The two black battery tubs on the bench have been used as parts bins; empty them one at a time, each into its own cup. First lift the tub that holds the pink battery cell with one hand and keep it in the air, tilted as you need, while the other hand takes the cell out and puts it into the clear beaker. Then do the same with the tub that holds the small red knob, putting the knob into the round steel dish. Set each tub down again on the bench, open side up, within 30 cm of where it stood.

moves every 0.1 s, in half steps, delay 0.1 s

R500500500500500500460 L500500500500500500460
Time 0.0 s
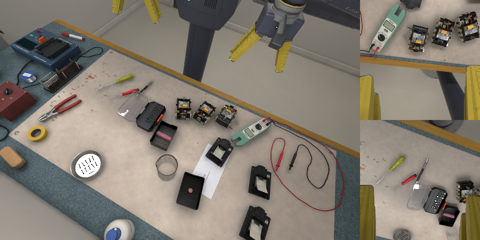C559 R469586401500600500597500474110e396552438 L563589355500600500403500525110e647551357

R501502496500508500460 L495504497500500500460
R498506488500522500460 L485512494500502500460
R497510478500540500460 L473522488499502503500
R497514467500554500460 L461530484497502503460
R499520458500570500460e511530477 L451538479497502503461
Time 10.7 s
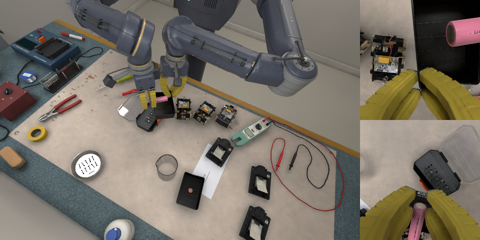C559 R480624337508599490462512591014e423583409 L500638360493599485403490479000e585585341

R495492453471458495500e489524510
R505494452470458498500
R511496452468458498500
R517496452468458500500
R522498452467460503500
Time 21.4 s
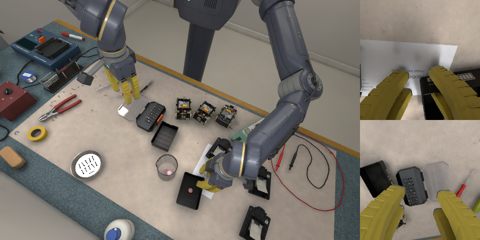C559 R464614340500600500432500573044e418567412 L533663282476597498470491405027e608605345

L500500500498500501473
hold
hold
hold
hold
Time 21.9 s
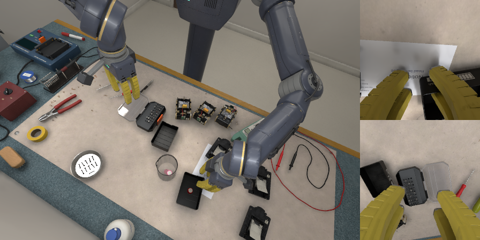C559 R464614340500600500432500573044e418567412 L533663282476597497470490405020e608605345

hold
hold
hold
hold
hold
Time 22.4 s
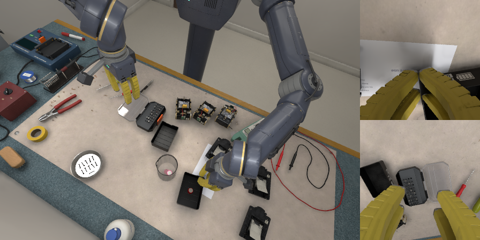C559 R464614340500600500432500573044e418567412 L533663282476597497470490405000e608605345

hold
hold
R500504494499504498500 L500490500
R498510488501508496500 L500476500
R499514484502512493500 L500458500502500499500
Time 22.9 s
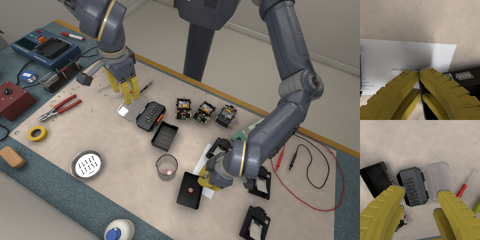C559 R463615339502600500434501575044e419569412 L534660282476597497470490405000e609604345

R497516480501516491500 L500446500501498497500
R499516477501518489500 L502430499500496494500
R501514478501518489500 L501420502501494489500
R504514482501518489500 L496410512499490485500
R505512484502518489500 L486410528501490483500
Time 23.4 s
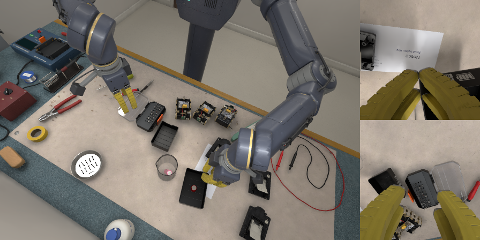C559 R463619333511599500447506585044e421574410 L533642283483598496475492404000e608591342

R508510485502518489500 L474426553500488481500
R510508486502518489500 L465450577500488481500e483468493
R511508488502518489500 L459472592499490484500
R513504489502518489500 L454484596499490485500
R516504492502518489500 L455490598501490485500
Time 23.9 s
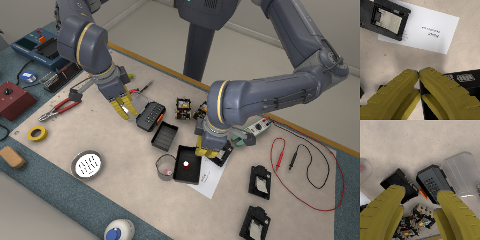C559 R466621329522598500463508593044e423579409 L524629303499600493484493402000e604582341

R517502494504518488500 L454488596499490484500
R518500496505518490500 L452488596499492485500
R520500497505518490500 L452490596499492485500e444470498
R523498501505518490500 L456490595499490485500e441468499
R524496502506518487500 L458490588497490486500
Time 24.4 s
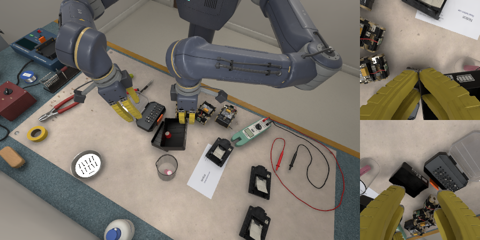C559 R471621329532595500480506598044e425583408 L513626329514599491491492401000e590575340

R526494502506518487500 L464492575498492488500e444470502
R528494503507516489500 L471492563499494492500e453470503
R529492505507516489500 L478494548500496494500
R528490507505514490500 L486496532501498496500
R521494506504512492500 L491498518501498497500
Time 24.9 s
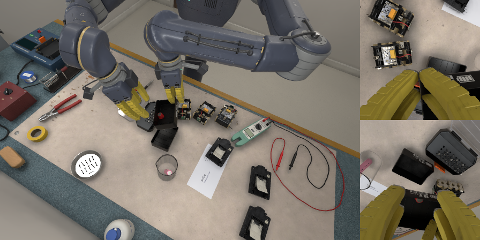C559 R479619330541591500496502600044e426588408 L506624344522597490496491400000e578569341

R516496505504508494500
hold
hold
R500500500
hold
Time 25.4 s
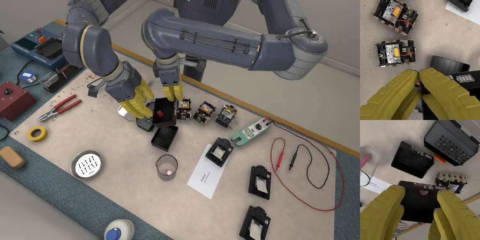C559 R481618330544590500499500600044e426589408 L505624345522597491496492400000e578569341

R502502499500502500489
R506510504
R510522509500504500500
R514534510500506500500e501542508
R518542511501506497500
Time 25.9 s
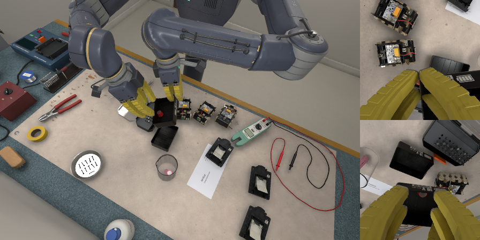C559 R483623332544590499502500600034e426594409 L505624345522597491496492400000e578569341

R521542506501504497500
R520538502
R517532501
R513526500
R508522499
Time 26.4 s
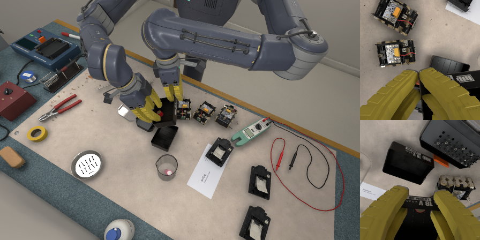C559 R487632332545590499504500600034e428602410 L505624345522597491496492400000e578569341

R508516499
R504510501
hold
hold
R500500500500500500474
hold
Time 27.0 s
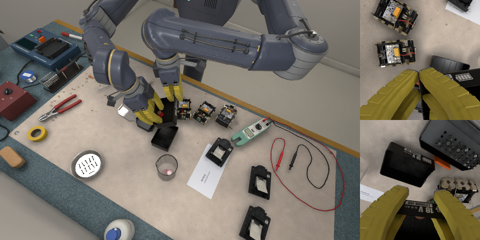C559 R489635332545590498504500600034e429603410 L505624345522597491496492400000e578569341

hold
hold
hold
hold
R500498500
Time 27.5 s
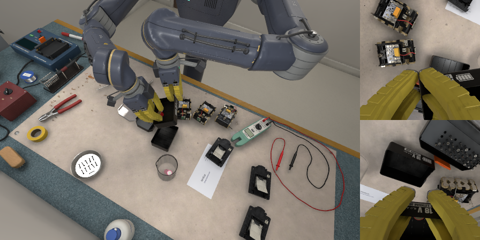C559 R489634332545590498504500600014e429603410 L505624345522597491496492400000e578569341

R497492499
R496482499
R489472499
R483464499
R478458499
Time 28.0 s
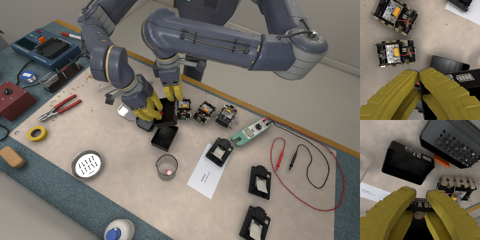C559 R487630332544590498504500600014e428600410 L505624345522597491496492400000e578569341

R476458498
R477466495
R484478495
R492488496
R497496499
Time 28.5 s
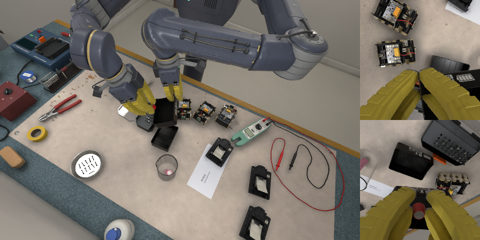C559 R482621331545589498504500600014e426593409 L505624345522597491496492400000e578569341

hold
hold
R488498489493494504500
R472494480487486511500
R456494469480478517500
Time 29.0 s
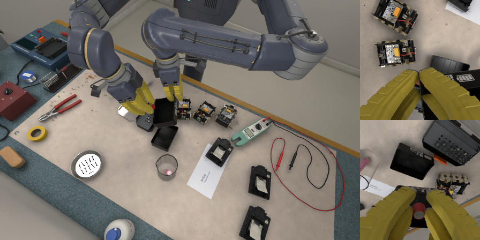C559 R480621330543590497501503600014e425591409 L505624345522597491496492400000e578569341

R444500458474472522500
R437514456470468525500
R435528459471466527500
R436538460472466530500
R436544460475466532500
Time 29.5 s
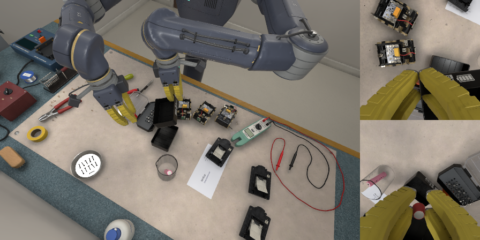C559 R464625320525596485470523593014e424585409 L505624345522597491496492400000e578569341

R437548462477464531500e496516506
R437548464477464533500e496520506
R437548462480464534500
R437546462482466536500
R437546462485466537500
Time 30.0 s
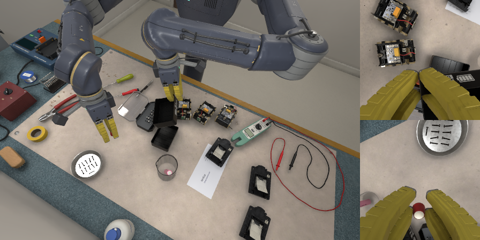C559 R447637309503596471435524572014e423589410 L505624345522597491496492400000e578569341

R437546462486466539500
R441542463487468536500
R446538465490472533500
R459528472494478527500
R472520480496486520500
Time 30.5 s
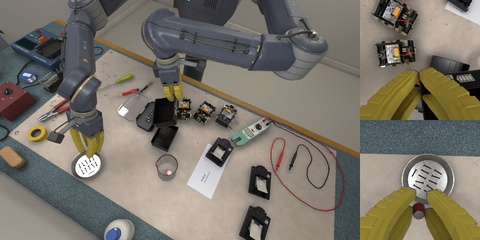C559 R430648300484590460412505547014e426592409 L505624345522597491496492400000e578569341

R486510490497494510500
hold
hold
R503500501500500500500
hold
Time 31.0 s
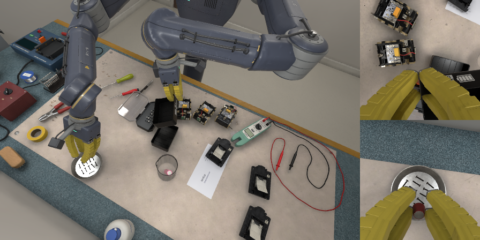C559 R428650298480588458410500543014e427593408 L505624345522597491496492400000e578569341

R500502500
R498512494
R497522491
R494530489
R492532490
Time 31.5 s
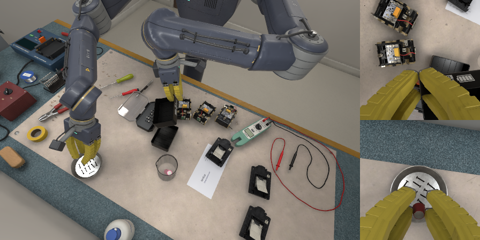C559 R427653297480588458410500543014e430595407 L505624345522597491496492400000e578569341

R495532491
R500528494
R499522496
R497516499500500500510
hold
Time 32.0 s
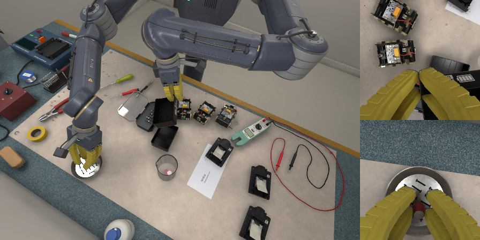C559 R426660295480588458410500543014e434598406 L505624345522597491496492400000e578569341

R502502499
hold
hold
hold
hold
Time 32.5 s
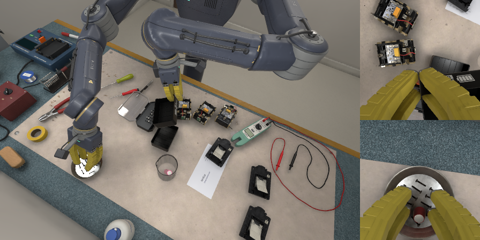C559 R426661295480588458410500543025e434599406 L505624345522597491496492400000e578569341

hold
R500496500 L506500487501502502500
R501490502 L512502473501502504500
R502484506 L519502458500502506500
R503480508 L526502447501504508500
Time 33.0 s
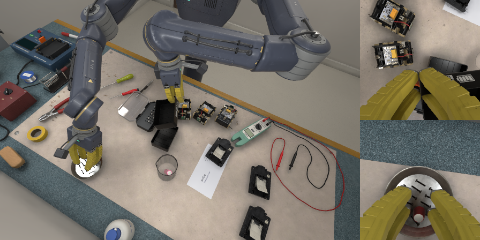C559 R427660295480588458410500543025e432598406 L507624341520598492495492400000e582569340

R503474509 L534504432501506510500
R504470511500500500535 L539506417502506512500
R505466515 L543506409503508514500e561520500
R505462520 L546506406503508514500e559522501
R506460525 L548506404501508515500
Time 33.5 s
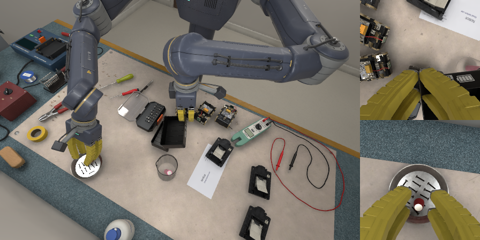C559 R428652299479588457410500544025e425593409 L517625320510599494490494401000e597573340

R508462531 L546506404501508515500
R509464533 L544504405501508515500
R509462533 L546506404501508515500
R508464535 L543516409501508515500
R508464535 L540528419499508517500
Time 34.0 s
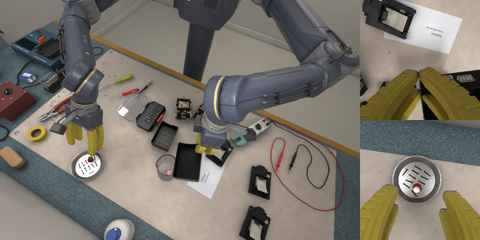C559 R430641307479588457410500543061e415588415 L529627295496600496483496402000e606576341

R507464533e475484519 L529548437499508517500
R508466531 L519564458499506515500
R508470529 L509572476500506513500
R505472528 L501570491499506511500
R506474525 L500566500499506509500
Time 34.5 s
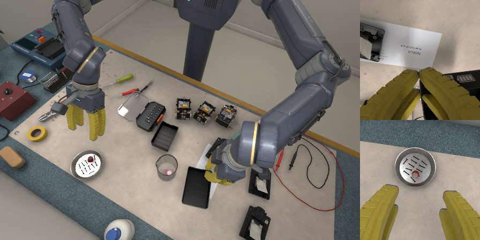C559 R432632316480588457410500543061e409583421 L535642282483598498477494403000e609588342

R505478521 L499562503499504509500
R504482518 L498554501501502508500e505544509
R504484513 L498548501500502506500e501540508
R503488509 L500540500
R503490508 L500534500
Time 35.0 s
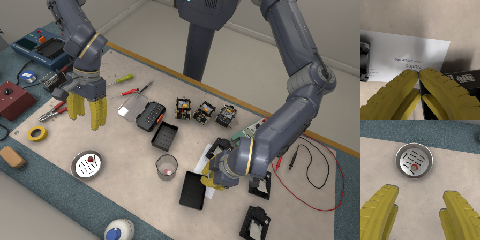C559 R434627321480588457410500543061e406580423 L535657282476597499475493404000e610598344

R500496506 L500526500
L500520500500500500514
R500500500 L500512500
hold
hold
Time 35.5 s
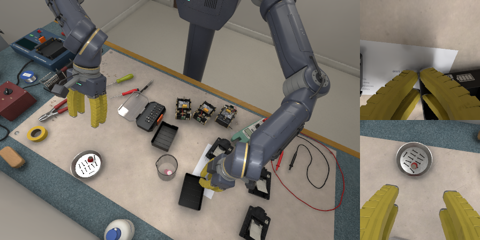C559 R434626322480588458410500543061e406579423 L535663282476597499475492404017e609600344

hold
hold
L500484500
L502464499
L503436501
